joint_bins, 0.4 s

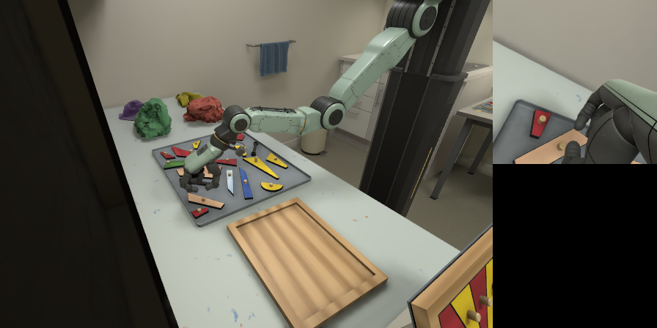R joints 6 41 62 -6 -64 10, 846 -74 52, 3 0 -100, 97 -25 3, 9, tips 23 36 128, 24 76 131, 8 52 90, -13 48 80. Torso joints 606. Base. Camera 1038 582 566, -41 -74 -53, -87 49 -2

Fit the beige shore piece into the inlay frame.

128 127 115 127 142 130 21 128 128 128 128 128 128 128 128 128 128 128 128 128 128 128 128
